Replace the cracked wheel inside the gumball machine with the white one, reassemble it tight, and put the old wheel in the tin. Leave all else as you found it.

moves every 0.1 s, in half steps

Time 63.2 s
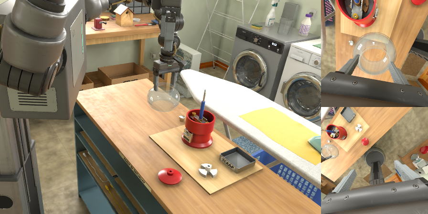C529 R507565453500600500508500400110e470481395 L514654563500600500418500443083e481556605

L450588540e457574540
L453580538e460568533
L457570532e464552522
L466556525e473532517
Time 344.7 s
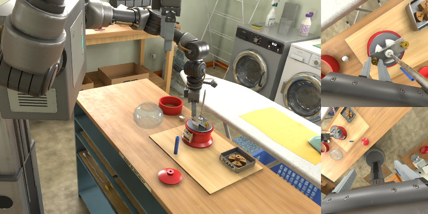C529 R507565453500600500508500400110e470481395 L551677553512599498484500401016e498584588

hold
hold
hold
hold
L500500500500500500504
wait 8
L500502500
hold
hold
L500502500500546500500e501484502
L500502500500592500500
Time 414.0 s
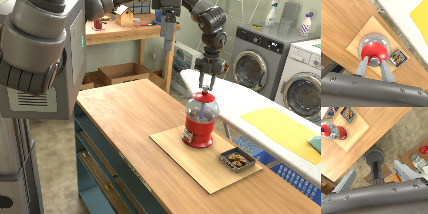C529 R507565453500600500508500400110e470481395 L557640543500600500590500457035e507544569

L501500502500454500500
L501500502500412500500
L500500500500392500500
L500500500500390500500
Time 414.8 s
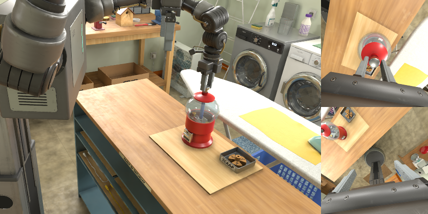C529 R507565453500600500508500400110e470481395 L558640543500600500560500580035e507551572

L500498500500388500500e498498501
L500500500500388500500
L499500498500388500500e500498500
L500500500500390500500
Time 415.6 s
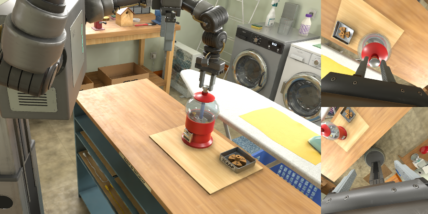C529 R507565453500600500508500400110e470481395 L558640543500600500415500553035e507551572

L500500500500388500500e500500500
L500500500500390500500
L500498500500388500500e500500500
L498500501500388500500e500498500
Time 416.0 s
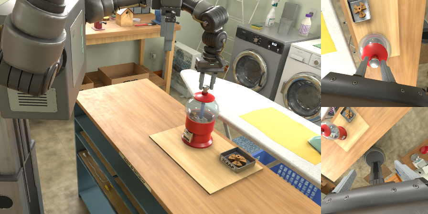C529 R507565453500600500508500400110e470481395 L558640543500600500404500473035e507551573

L500500500500388500500e502496496
L500500500500388500500
L500498500500388500500e500500500
L500500500498390501500e500500500
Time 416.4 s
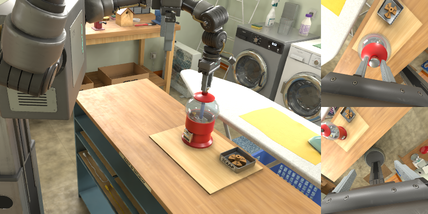C529 R507565453500600500508500400110e470481395 L558640543500600500455500411035e507551573

L500500500500388500500e500496497
L499500498500404500488
L499500498500480500500
L500500500500564500500e499486496
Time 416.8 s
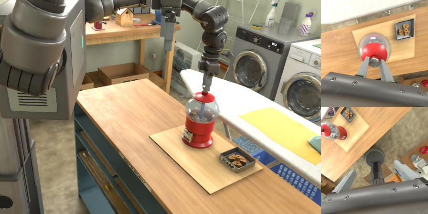C529 R507565453500600500508500400110e470481395 L558640543500600500509500400029e507552573

L500500500500606500500
L500500500500612500500
L500500500500612500500e498476491
L500500500500612500500
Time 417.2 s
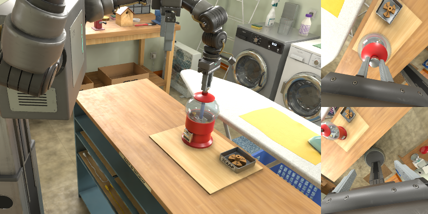C529 R507565453500600500508500400110e470481395 L558640543500600500435500424028e507547571

L500500500500612500500e501492494
L500500500500610500500e501506502
L500500500500610500500
L500500500500612500500e500502500
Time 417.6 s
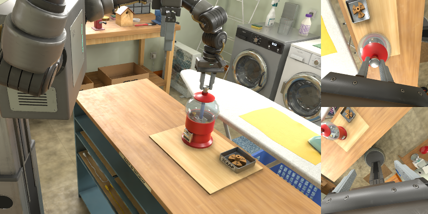C529 R507565453500600500508500400110e470481395 L558640543500600500400500497028e507546570

L500500500500612500500
L500500500500612500500e500500500
L500500500500612500500e501504502
L500500500500612500500
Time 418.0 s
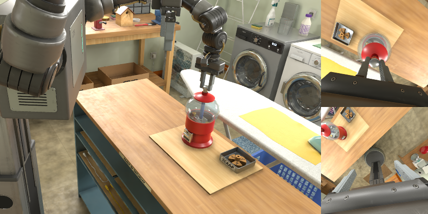C529 R507565453500600500508500400110e470481395 L558640543500600500430500572028e507546570

L500500500500612500500e500502500
L500500500500612500500
L500500500500612500500e498498501
L500500500500612500500e498502504
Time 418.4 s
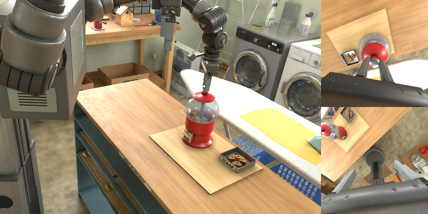C529 R507565453500600500508500400110e470481395 L558640543500600500506500600028e507546570

L500500500500612500500e500504503
L500500500500610500500e498502504
L500500500500610500500
L500500500500612500500e500498500
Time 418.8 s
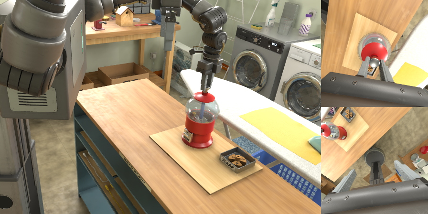C529 R507565453500600500508500400110e470481395 L558640543500600500578500563028e507546570

L500500500500612500500
L500500500500612500500e500504503
L500500500500612500500
L500500500500604500500
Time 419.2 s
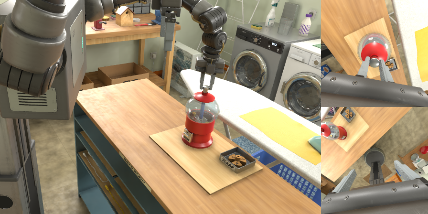C529 R507565453500600500508500400110e470481395 L558640543500600500599500486028e507545570

L500500500500566500500
L500500500500526500500
hold
hold
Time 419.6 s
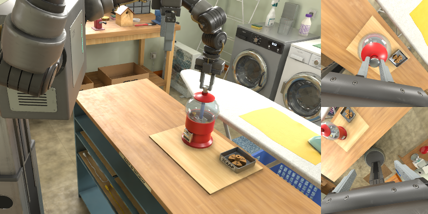C529 R507565453500600500508500400110e470481395 L558640543500600500590500457028e507544569

L500500500500498500510
L500500500500498500507
L500500500500500500500
hold
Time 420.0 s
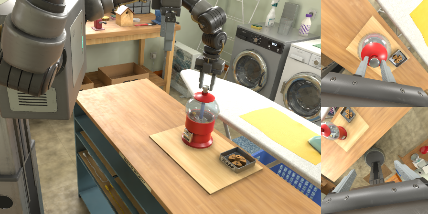C529 R507565453500600500508500400110e470481395 L558640543500600500591500457035e507544569

L500500500500492500500
L499500498500454500500
L499500498500412500500
L500500500500392500500
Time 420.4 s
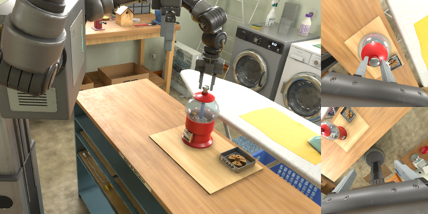C529 R507565453500600500508500400110e470481395 L557640543500600500599500489035e507546570

L501500502500390500500
L498500501500388500500
L498500501500388500500
L500500500500388500500e500506503
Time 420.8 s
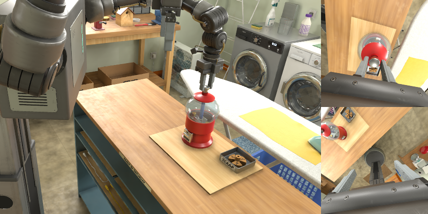C529 R507565453500600500508500400110e470481395 L558640544500600500575500566035e507551572

L500498500500388500500
L500498497500388500500e500496497
L499500498500390500500
L499500498500388500500e500500500
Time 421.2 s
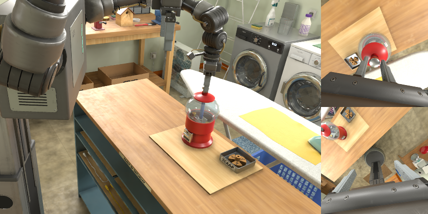C529 R507565453500600500508500400110e470481395 L558640543500600500502500600035e507551572

L500500500500388500500e498498501
L500500500500388500500e500494497
L500500500500390500500
L500498500500390500500e500498500
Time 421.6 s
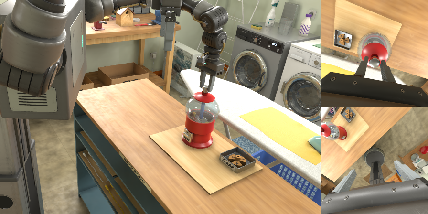C529 R507565453500600500508500400110e470481395 L558640543500600500428500569035e507551572

L500500500500388500500e500500500
L500500500500388500500e500496497
L500500500500388500500
L500498500500388500500e500498500
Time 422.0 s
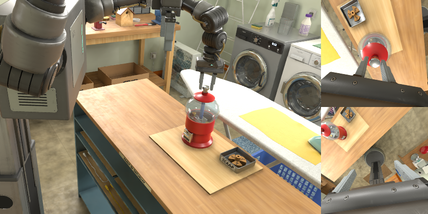C529 R507565453500600500508500400110e470481395 L558640543500600500400500493035e507552572

L498500501500388500500
L499500498500390500500e500500500
L499502498498388501500e500496497
L500500500500388500500e500494497
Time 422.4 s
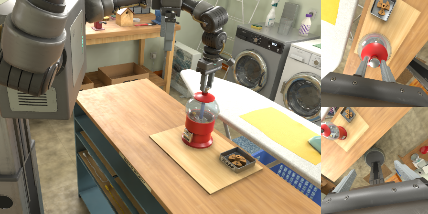C529 R507565453500600500508500400110e470481395 L558640543500600500437500422035e507551572

L500498500500388500500e500500500
L500498500500388500500e500500500
L500500500500404500488
L500500500500482500500
